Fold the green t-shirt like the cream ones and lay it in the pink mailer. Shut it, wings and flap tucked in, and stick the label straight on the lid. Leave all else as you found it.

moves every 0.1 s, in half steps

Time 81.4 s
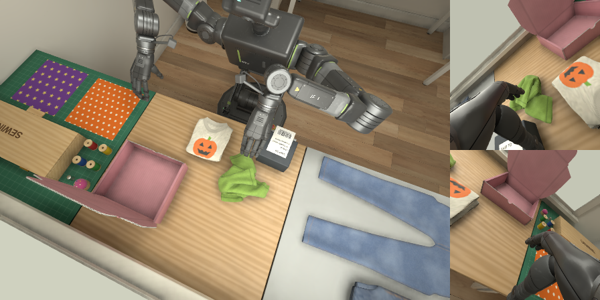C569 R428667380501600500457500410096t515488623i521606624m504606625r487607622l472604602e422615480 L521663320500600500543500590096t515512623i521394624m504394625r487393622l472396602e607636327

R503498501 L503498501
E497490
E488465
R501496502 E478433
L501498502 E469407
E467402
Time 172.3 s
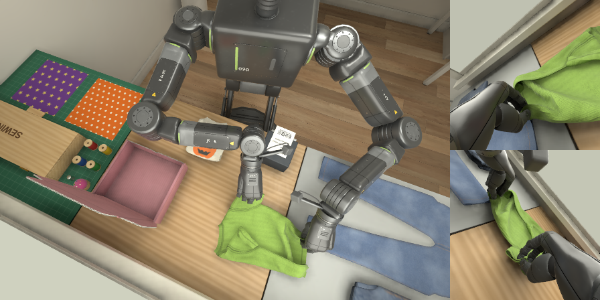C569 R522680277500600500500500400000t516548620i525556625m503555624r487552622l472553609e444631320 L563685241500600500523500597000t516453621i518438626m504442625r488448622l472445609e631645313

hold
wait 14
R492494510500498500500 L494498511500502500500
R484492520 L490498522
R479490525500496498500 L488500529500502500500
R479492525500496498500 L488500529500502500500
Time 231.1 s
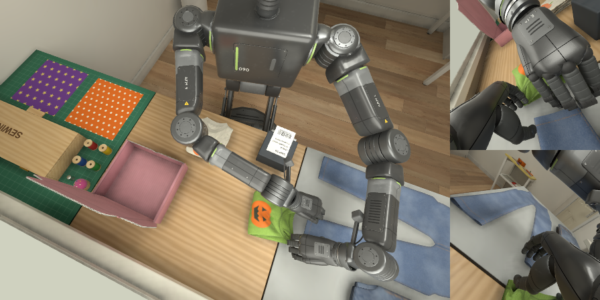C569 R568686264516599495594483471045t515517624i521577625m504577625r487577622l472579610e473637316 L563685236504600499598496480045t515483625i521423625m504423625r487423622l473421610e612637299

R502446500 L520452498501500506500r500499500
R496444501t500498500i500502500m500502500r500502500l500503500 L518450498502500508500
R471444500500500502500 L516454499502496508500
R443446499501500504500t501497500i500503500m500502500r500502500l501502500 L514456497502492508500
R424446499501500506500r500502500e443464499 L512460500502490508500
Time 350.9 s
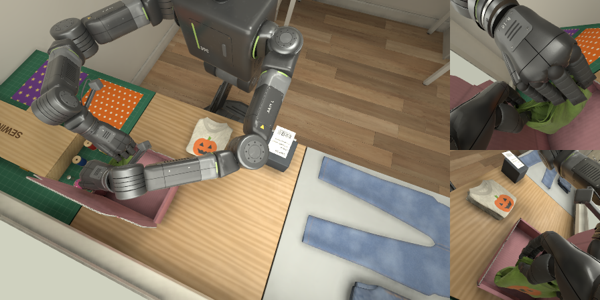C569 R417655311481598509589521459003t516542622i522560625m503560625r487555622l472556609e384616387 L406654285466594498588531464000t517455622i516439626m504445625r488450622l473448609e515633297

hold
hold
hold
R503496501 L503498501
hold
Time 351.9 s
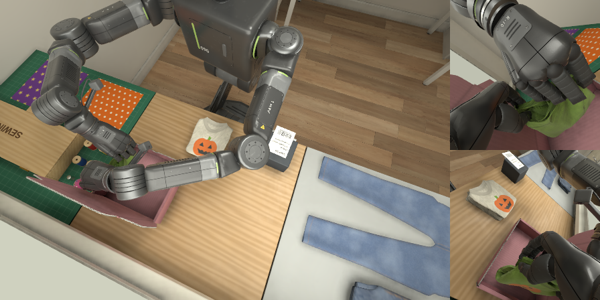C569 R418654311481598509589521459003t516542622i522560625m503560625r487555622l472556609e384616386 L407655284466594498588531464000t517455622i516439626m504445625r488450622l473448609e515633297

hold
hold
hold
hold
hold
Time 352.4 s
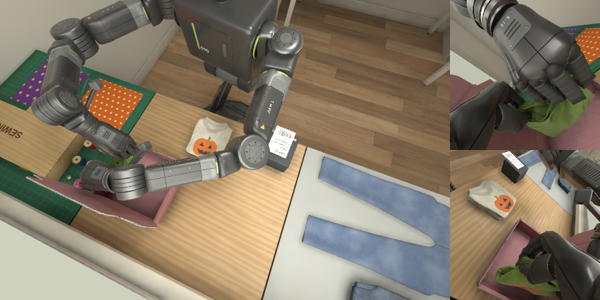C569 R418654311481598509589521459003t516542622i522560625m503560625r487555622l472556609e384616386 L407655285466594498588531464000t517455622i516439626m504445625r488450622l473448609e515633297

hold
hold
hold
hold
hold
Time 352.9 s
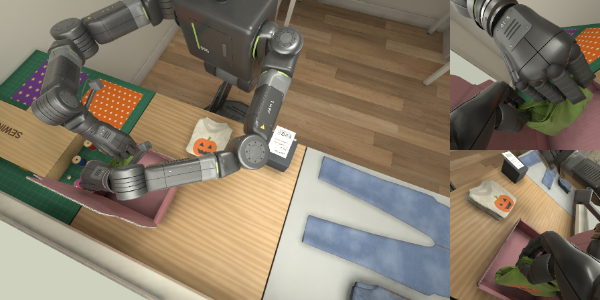C569 R418654311481598509589521459003t516542622i522560625m503560625r487555622l472556609e384616386 L407655285466594498588531464000t517455622i516439626m504445625r488450622l473448609e515633297

hold
hold
hold
hold
hold
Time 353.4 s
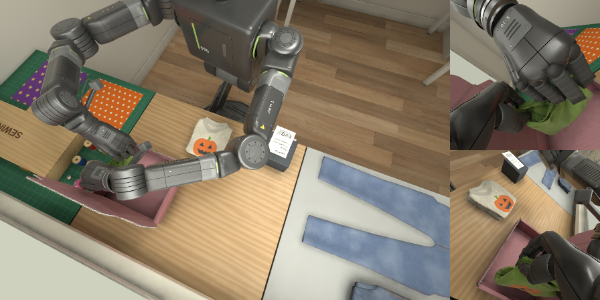C569 R418654311481598509589521459003t516542622i522560625m503560625r487555622l472556609e384616386 L407655285466594498588531464000t517455622i516439626m504445625r488450622l473448609e515633297

hold
hold
R506512501 L503512501
R507526500 L506526501
R507538500 L507538500
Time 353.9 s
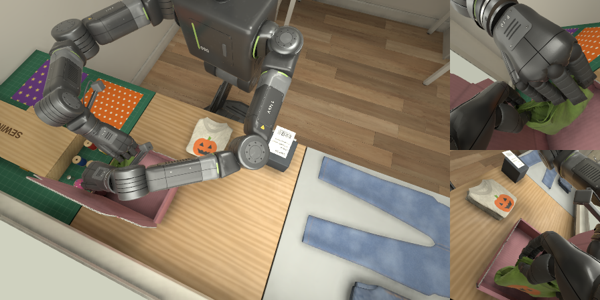C569 R418657311481598509589520459003t516542622i522560625m503560625r487555622l472556609e384618386 L407657285467594498588531464000t517455622i516439626m504445625r488450622l473448609e515635297

R508538497 L508536497
R518536495 L519536492
R531536489 L531534489501500497500
R539536486 L539534486
R539536483 L541536485499500498500
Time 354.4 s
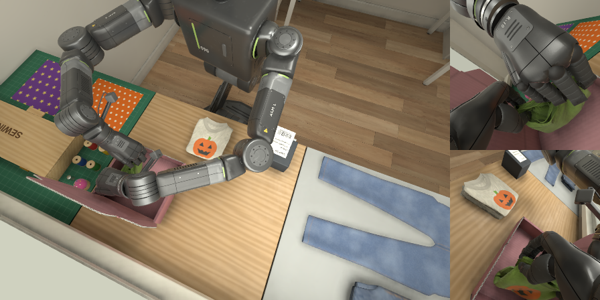C569 R423666308481598509589521459003t516542622i521560625m503560625r487555622l472556609e386623384 L412666282468595498588530464000t517455622i516439626m504445625r488450622l473448609e520640297

R539536486499500498500 L539538483498500497500
R536538486498500497500e514518486 L536538486498500494500e524508496
R536540488497500495500 L534538487497500492500
R533538488 L533538488497500492500
R524524493498500497500 L522524493
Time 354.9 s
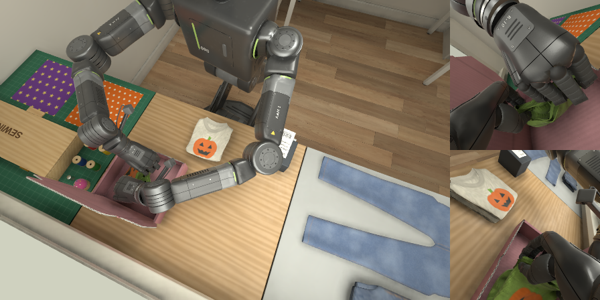C569 R432676305484598508589518459002t516542622i522560626m503560625r487555622l472556609e390628380 L421676278472596496590525464000t517455622i516439626m504445625r488450622l473448609e527644296

L509508499
hold
hold
hold
hold
R498498501
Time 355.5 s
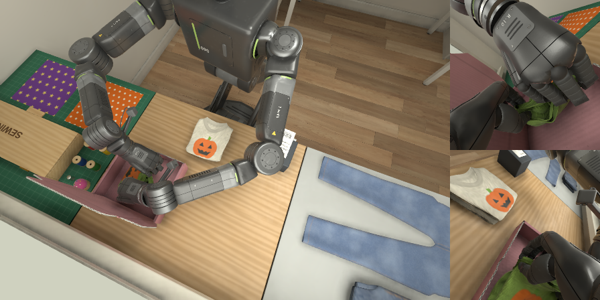C569 R433678304485599507589517459002t516542622i522560626m503560625r487555622l472556609e390628380 L422678278473596496590524464000t517455622i516439626m504445625r488450622l473448609e527644296

hold
hold
hold
R516520494496500493500 L517520493496500493500
R530542487494500487500 L529542486493500486500
R533556488492500484500 L532554483492500481500
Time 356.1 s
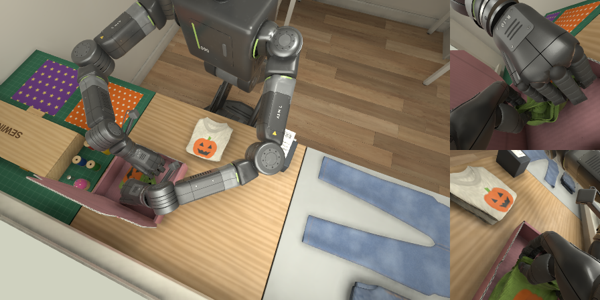C569 R435682303488599506590513458002t516543622i522560626m503560625r487555622l472556609e391632380 L425682276477597494591520463000t517455622i516439626m504445625r488450622l473448609e528644296

R524546489493500486500 L522546490494500484500
R512534497493500490500 L514534496495500489500
R507522500496500493500 L507522500497500492500t503473485
R504510502i498479491 L503510501
hold
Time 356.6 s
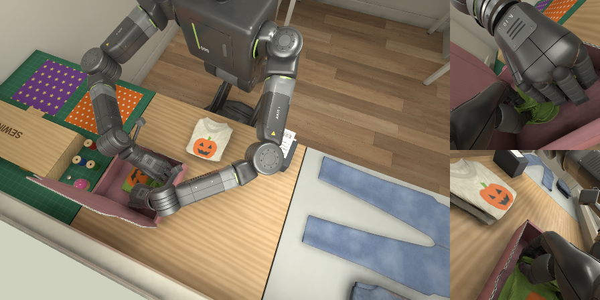C569 R439690301496600501591504458002t515543622i521560626m503560625r487555622l472556609e393639380 L428690275485599491592511462000t517455622i516439626m504445625r488450622l473448609e528645296

L503502501
hold
hold
Lm501509495
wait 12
R501498502498500494500t505528486i502479492 L501498502497500495500t502474486i503523492m501509496
R500496500497500492500t503517492i502485495m501493497r500501499l500502500 L503496501494500492500t501484492i504519493m501505497r500497500l499497500
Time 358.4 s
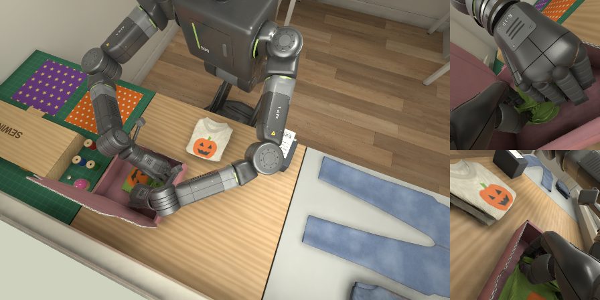C569 R439690301498600501591502458002t515543622i519561626m503560625r487555622l472556609e393639381 L428690275487599490592509462000t517455622i516439626m504445625r488450622l473447609e528645296

R498494501496500491500t501500500i502495499m501498499r500505499l500506500 L502494499495500489500t499502500i504508497m500498499r500492500l500495500
R501494502496500491500t500491502i502499500m501500500r500506500l500506500 L503496501495498489500t497509502i503504499m500497500
R504494502495500489500t500485502i502505500m501505500r501510500l500509500 L503494501495500489500t496516502i501496499m500491501r500492499l500492500
R503494501493500490500t500490502i501502500m500502500r501503500l500503500 L501492502495500489500t496511502i501499499m500495501r500496500
R503492501494500492500t500489501i500506500m500506500r500506500l500506500 L503492501495500489500t498512501i501492499m500492500r500492500l500493500
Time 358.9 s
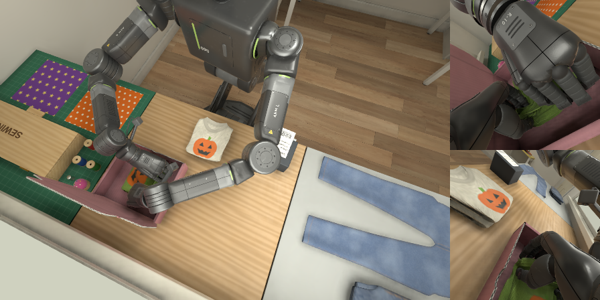C569 R440689300506600497591493458019t515529625i521563626m504563626r488563622l472565609e392642383 L429689274496599486593498462016t514470624i521439625m504438625r488440621l473438609e525642296

R501494502496502491500t500498500i500501500m500501500r500501500l500502500 L502492503495500489500t500502500i501496500m500498500r500496500l500495500
R503492501496500491500t500495500i500507500m500506500r500507500l500507500 L504492502495500489500t501505500i500491500m500493500r500492500l500492500
R503492501496500491500t500501500i500501500m500501500r500501500l500502500e497504507 L503492501495500489500t501500500i500497501m500498501r500497500l500495500
R504492499496500491500t500495500i500506500m500506500r500506500l500507500e498502504 L503490501495500489500t500506500i499494500m500493500r500493500l500492500
R504490499494500492500t500499500i500501500m500501500r500501500l500501500 L504490499497500488500t500502500i500499500m500498500r500498500l500497500
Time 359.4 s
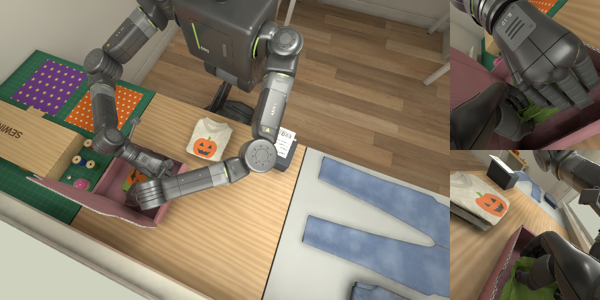C569 R441687300514599494590485458029t515525625i521569626m504569626r488570622l472572609e391643385 L430687274505598483592488463031t515476625i521430625m504430625r487430621l473428609e522638296

R507482500496500493500t500494500i500506500m500506500r500506500l500505500 L506482501496500491500t500504500i500497500m500496500r500495500l500496500
R507474500497500495500t500499500i500501500m500501500r500501500l501500500 L507474500i500499500r500498500
R509470499498500494500t500496500i500504500m500504500r500504500l500504500 L510468501498500497500t500503500i500498500m500497500r500497500l500498500e501476494
R509468499 L512468499499500496500
R511462498 L513462498500500500500
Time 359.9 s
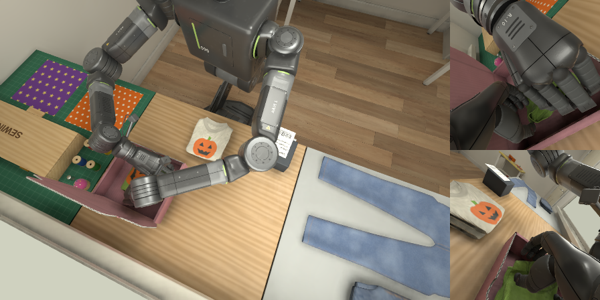C569 R443681299518598492589480459038t515520625i521574626m504574626r488574622l472576610e391643385 L432681273510598481591483463037t515479625i521428625m504427625r487426621l473425609e521633295

R511458498501500502500 L516458499502500506500
R511452495501500504500 L519452497504500509500
R512456497502500506500 L519454497504500509500
R507468500 L513470501
L506486501
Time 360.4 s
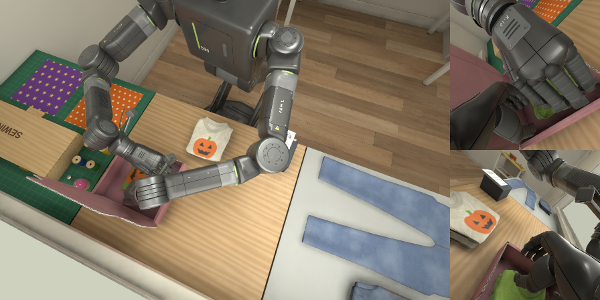C569 R445672298515599493589483459039t515520625i521574626m504574626r488575622l472577609e391637382 L436673273504598483592490463037t514479624i521427625m504427625r487426621l473425609e527631293

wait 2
L499498503
R501498502
hold
L501498504
hold
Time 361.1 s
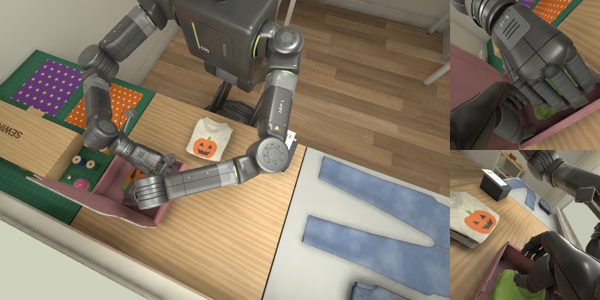C569 R445672298516598493589483458039t515520625i521574626m504574626r488575622l472577609e391637382 L435672273504598483592489463037t514479624i521427625m504427625r487426621l473425609e527631293

L499498503
hold
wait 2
R488484508503506493500 L511484505507492503500i500499500l499499500
R474472512507514488500t500499500m500501500l500501500 L522470507512486507500t501501500i500498500m500499500r500499500l499498500
R465462516507518486500 L531460506516480509500
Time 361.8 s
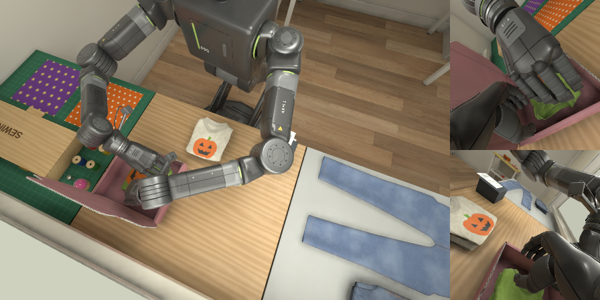C569 R441669300520598494586480453040t515519625i521574626m504575626r488575622l472577610e389637384 L438669273503599488594494468039t515480624i521426625m504426625r487426621l472424609e530631292

R468462517507518486500i500501500r500501500 L529462507516480509500t500502500m500498500r500498500l500498500
R468462517506518484500 L529462507517480508500i500499500m500499500
R465464516508518483500t500498500i500502500m500501500r500502500l500501500e477492530 L529462507517480508500t500503500i500498500m500498500r500498500l500498500
R462470515508520483500m500502500l500502500 L527468504518478509500r500498500
R458474513509522482500 L523474502518476509500t500502500i500498500m500498500r500498500l500498500e538500499
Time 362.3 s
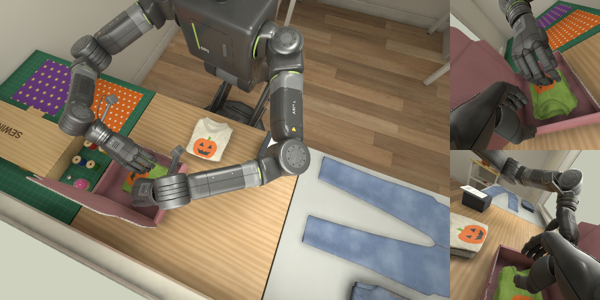C569 R433661303532595496574472439044t515518625i521576626m504576626r488577622l472579610e383636391 L444661275496600502599504485044t515483624i521424625m504424626r487423621l472421609e540631291

R457480512511524481500t500497500i500502500m500503500r500502500l500503500 L523480499521476510500t500502500i500498500m500498500r500498500l500498500e538500499
R456480513510524479500t500498500m500501500l500501500 L522478497521474510500t500502500i500498500m500498500r500498500l500498500
R457482512508524480500t500497500i500503500m500503500r500504500l500503500 L522482497521474510500t500503500i500497500m500497500r500497500l500497500
R457480512508522480500t500499500i500502500m500501500r500502500l500501500 L521478498519474511500
R456480513511522481500t500496500i500504500m500503500r500503500l500504500 L522480500521474510500t500503500i500497500m500497500r500497500l500497500
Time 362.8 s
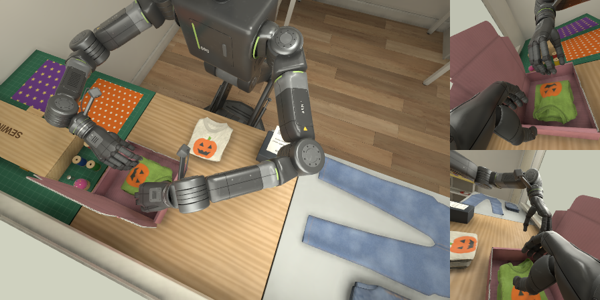C569 R423657306547588496555467423049t515515625i521579626m504579626r487580622l472582610e379637400 L449656275485597517599514508051t515486624i521420625m504420626r487420621l472418610e550632291

R457482514511524481500t500498500i500501500m500501500r500501500l500501500 L523480499522474512500
R456480513511524481500t500496500i500503500m500504500r500504500l501503500 L523480499522474512500t500503500i500497500m500497500r500497500l500497500
R458482513508524480500t501498500m500502500r500502500 L523480499519476511500m500498500l500499500
R457480512508524480500t501496500i500504500m500504500r500504500l500504500 L522478500519474511500t500504500i500497500m500497500r500497500l500497500
R458482513508522480500t500498500i500502500m500502500r500502500l500502500e489494531 L523480502521474510500t500502500l500499500
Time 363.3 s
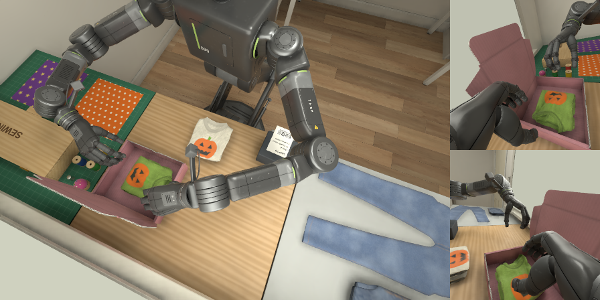C569 R414652308559580492535466413057t515511625i521583626m504583626r487583622l473586610e376638408 L453652275473592528594519530057t515489625i521417625m504417626r487416621l472414609e560634293

R456480513510522479500t500496500i500504500m500504500r500504500l500503500 L524480501521474510500t500504500i500497500m500497500r500497500l500497500
R458480513511524481500 L524482501521476510500t500502500
R460482512511524481500t500496500i500504500m500503500r500503500l500503499 L522482500519476511500t500504500i500496500m500497500r500497500
R458482513509524482500t500497500m500503500r500503500 L522482500522474512500i500498500l500499499
R465486509508524480500t500497500i500502500l500502499 L518484498522474512500t500503500i500497500m500497500r500497500l500497499
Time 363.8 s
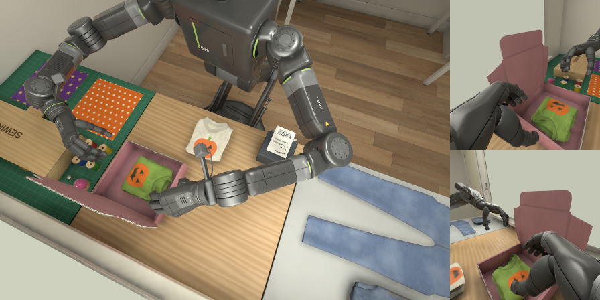C569 R403647311571569485509471405068t515506625i522588626m504588626r487589622l472590609e374636415 L458647274456581537581519555067t515494625i521412625m504413626r487412621l473412609e570634295

R472490504508524480500t500497500i499503500m500503500r500503500l500503499 L514490496521474510500t500502500m500497500r500497500
R477494501510522479500l500501500 L510494493519474511500t500503500i500497500m500497500r500497500l500496498
R476492499510522479500t500497500i500503500m500503500r500503500l500502500 L509494492519474511500m500497500r500497500l500497499
R476492499508524480500l500501500 L508494494521474510500t500503500i499497500
R475494502509524482500t500497500i500502500m500503500r500503500l500502499 L508492494521474510500t500503500i499497500m500497500r500497500l499496498
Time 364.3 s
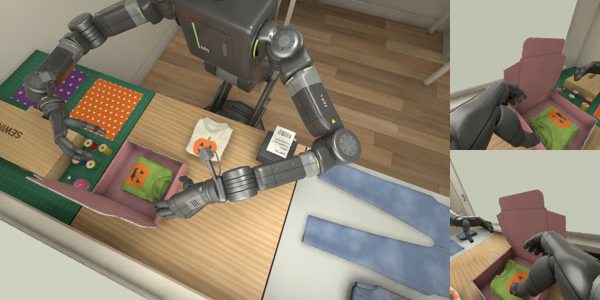C569 R397645310578558475485479403075t515502625i521592626m504592626r487592622l472593608e373636421 L460646273441570539565514574074t514498625i521408625m504408626r487408621l473407608e576634298

R476496504509524482500l500503499 L508494494521474510500
R475494502511522481500t500498500i500503500m500502500r500502500l500503499 L508496494519474511500t501503500i500498500m500497500r500497500l500497499
R477494501510524479500 L508494494519474511500
R476492499510524479500t500498500i500503500m500502500r500502500l500502499 L508494494521474513500t500502500i500497500m500498500r500498500l499495498
R478494503508524480500e493484519 L508494494522476512500e516496506
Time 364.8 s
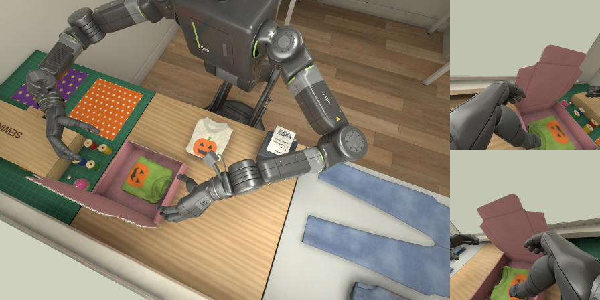C569 R391644310581547464464492407082t515499625i521596626m504595626r487595622l472596607e372635426 L461644271426557535547505588082t515502625i521405625m504405626r487404622l472404607e581635300

R478492500509522482500t500497500i500502500m500503500r500503500l500502499 L509492496522474512500t500502500i500497500m500498500r500498500l500498499
R478492503509522482500 L509492496521474510500
R477492501511524481500t500498500i500502500m500503500r500503500l499503498 L508494497519474511500t500503500i500498500m500497500r500497500l500498499
R477494501510524479500 L507496496521474510500t500502500
R479494502509522482500t500499500 L507494496519476511500
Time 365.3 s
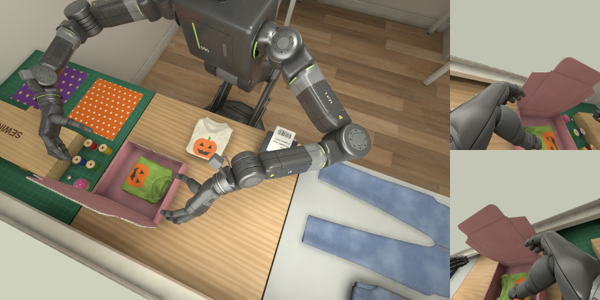C569 R385643309580538453447505415088t515496625i521598626m504598626r487599622l473596607e371631430 L462643269416546528529494596088t515505625i521402625m503402626r487401622l473403606e584635302

R487496502504514488500 L505494497514484507500
hold
hold
R503498501500500500500
hold
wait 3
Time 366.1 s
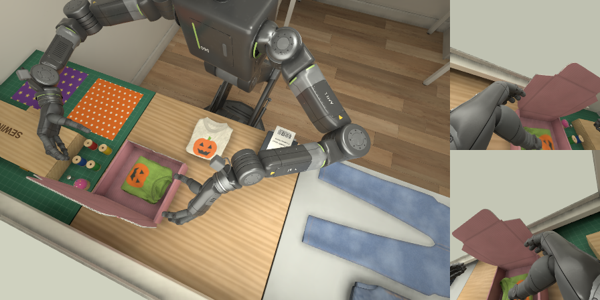C569 R384642309579534449443510419089t515495625i521599626m504598626r487599622l473595607e371630431 L463642268412541525522489597089t515505624i521402625m503402626r487401622l472403606e584636303

R493496500504508495500t500499500i500501500m500502500r500502500l500505498 L504496499507490503500t500501500i500498500m501498500r500498500l500497499
R486494497508516487500t500497500i500503500m500503500r500503500l499506497 L505496497514482507500t500503500i500497500m501497500r500497500l500496498
R482492498509522482500 L506496494518476509500m500497500
R482494498508522480500t500497499i500503499m500503499r500503500l499504498 L506494494519476511500t500502500i500498500m500497500r501497500l500498499
R481494496509522482500 L506494494518476509500t500501500l500499499
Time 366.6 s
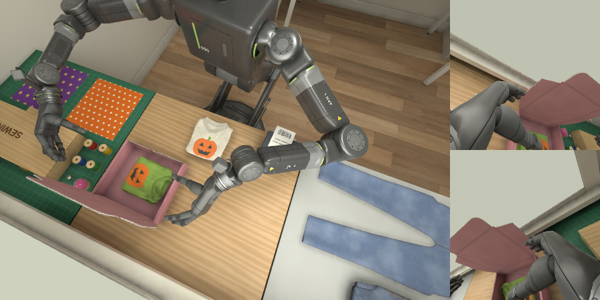C569 R380642308575529441435521427095t515492624i521602625m504602626r487602622l472599605e370627432 L463642267408534517510479597095t515508624i521398625m504398626r487398622l472399604e584638303

R481494496509522482500t500497499i500502499m500503499r500503500l500504498 L506494494518476509500t500503499i500498499m500497499r500497500l500498499
R482492495508522483500i500502499m500502500 L506496494518476509500r500498500
R483494497508522483500t501499500i500501500m500501500r501500500 L506494494519476511500i500497499m500498500r500498500l499496498
R483492497509522482500t501498500i500502500m501502501r500502500l500502499 L504494495519478511500t500502499m500498500r500498500
R483494497509520482500e499470498 L506494494518478509500
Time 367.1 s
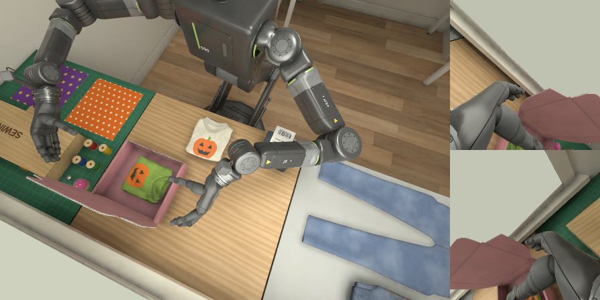C569 R375640306567523430427536442096t515489623i521605624m504605625r488605622l472603603e370621433 L464640264403525502493463593096t515511623i521394624m504395625r488394622l472396602e582642303

R489496498507514488500i500501500 L503496498511486505500m500499500
L503496501504494502500
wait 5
R503498501
hold
hold
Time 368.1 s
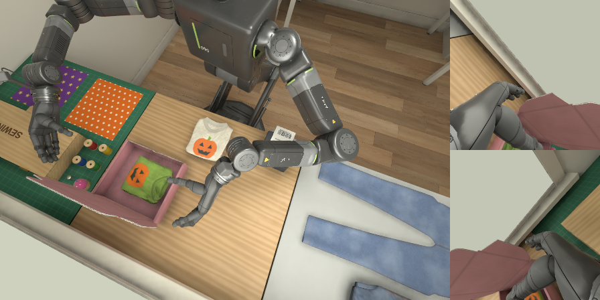C569 R374640305564522427426542448096t516488623i521606624m504606626r487607622l472604602e369618432 L465640264403522497488459590096t515512623i521394624m504394625r488393622l472396602e581643303

hold
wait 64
R496494491498500508500t499503501i500497501r500497500l500498501 L496496491494500494500t500497501i500503501m500503500r500503500l500502501
R491492479498498516500t499504501i500494501m500498499 L492494481487500492500t500495502i500505501
R487490473497498521500t500505501i500495501m500495499r500496500l500497502 L488490474482502488500i500505501m500505500r500505500l500503502
R487492473499498520500t500505501i500495501r500496500 L489490473482502488500t500490502i500503501m500501500r500506500l500504502
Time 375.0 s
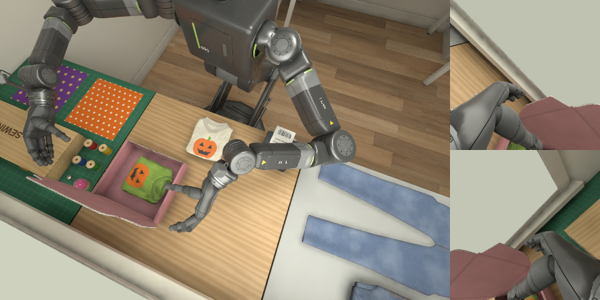C569 R372639301563528427423533446094t515493624i521600625m504603625r487603622l472602604e370618429 L463639260404528496487467593094t515508624i521400625m504398625r488398622l472398604e579643302

R487490473497500521500t500504500i500497500m500494500r500496500 L488488474484502487500t500497500i500502500m500502500r500502500l500499500e481488486
R488490474497500521500t500505501i500497501m500498501r500493500l500496502 L491490475485500488500t500497500i500505500m500505500r500505500l500501501
R488488474497498521500t500517502i500491501m500495501l500495503 L491490475485502488500t500499499r500505500l500501501
R487488473499498520500t500503500i500497500m500495500r500498500l500498501 L491492475484502487500t500497500i500504500m500505501l500507504
R487490473499498520500t500500499i500499499r500496500l500497501 L489490473482502488500t500496500i500504500m500505500r500505500l500504502
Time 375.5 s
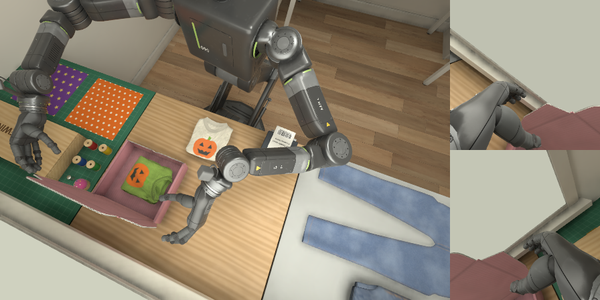C569 R368638294558537427419519445075t515504626i521592626m504595625r487596622l472596606e370617422 L460638253408537493485481597082t515501625i521405626m504403626r488405622l472403606e574641299

R487492473497500521500t500496499i500500499m500496500l500495502 L489490476482500488500t500496500i500504500m500505500r500505500l500504502
R485490474497500521500t500501499i500498499m499495500l500495502 L489490476482500488500t500496500i500504500m500505500r500505500l500505502
R488490474497500521500i500496500m499495500r500496500l500495501 L489490476484500487500t500496500i500504500m500505500r500505500l500504502
R488490474497498521500t500503500i500495500m500495500r500496500 L491492475485502488500t500496500i500504500m500505500r500505500l500505502
R491492475498498518500t500504500i500494500m500495500r500496500l500497500 L487492477485502488500t500496500i500504500m500505500r500505500l500505501
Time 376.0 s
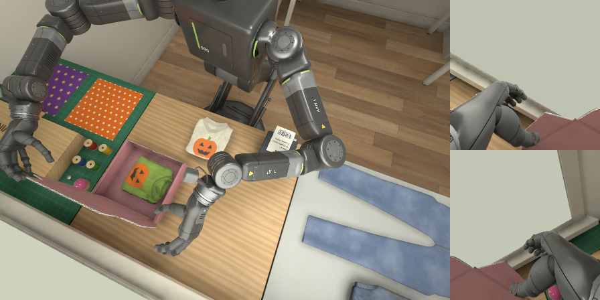C569 R365637288552545427417505444071t515503624i521589625m504589625r487590622l473586610e371616415 L458637247411545489485495599070t515496625i521411626m504411625r488412622l472410609e569640297

R503492479498500511500t500505500m500495500r500496500l499500499 L483492489t500496500i500504500m500505500r500505500l500504500
R521496484t500506500i500495500m500495500r500496500l499502499 L474496505t500496500i500504500m500505500r500505500l500503500
R530496487i500495500m500495500r500496500l499503498e504486488 L472498516498500501500t500496500i500504500m500505500r500504500l500504500
R531496489t500504500i500495500m500495500r500496500l499502498 L472496516t500494500i500504500m500505500r500505500l500505500
R531496489t500504500i500495500m500495500r500495500l499508498 L472496516t500496500i500504500m500505500r500504500e474500493
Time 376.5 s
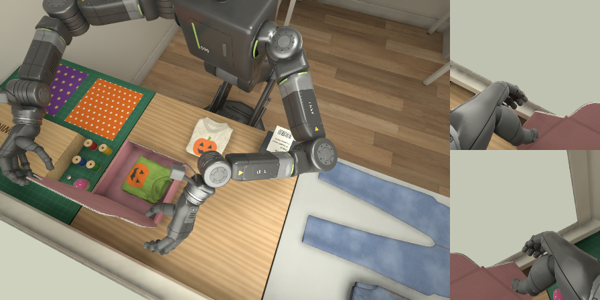C569 R369636283550546427417500444055t515511625i521581625m504581625r487583622l473584610e372614411 L451636248413547487486500599055t515489625i521418626m504419625r488420622l473418609e563641295

R534500490t500506500i500495500m500495500r500495500 L471498514t500494500i500505500m500505500r500505500l500504500
R531498489t500504500i500495500m500495500r500495500 L471498514t500496500i500505500m500505500r500504500l500504500
R529498490t500504500i500496500m500496500r500495500 L473498513t500496500i500505500m500504500
R520496494t500504500r500495500 L482496509t500496500
Rt500501500 Lt500494499i500504499m500502499
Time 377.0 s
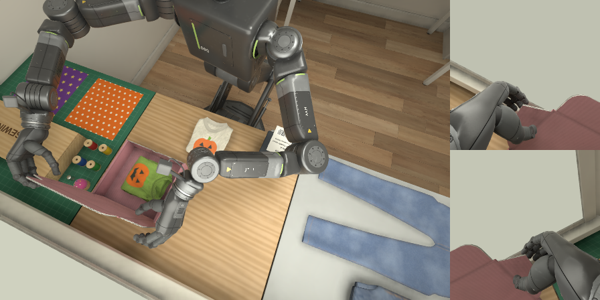C569 R375636281550546427417500444042t515517625i521574625m504574625r487576622l472591609e373614409 L445636250413547487485500599042t515482625i521425626m504425625r488425622l473423609e557641294

Rt500508499i500495500m500497500 L499498503t500499500i500501500m500501500
Rt500501500i500499500m500499500l500495500 Lt500499500
Rt500507499i500497499m500499499l500490500
Rt500502500i500499500m500498500r500497500l500496500 Li500501500r500504500l500504500
R503498501i500498500m500499500l500495500 Lt500495499i500503499m500502499
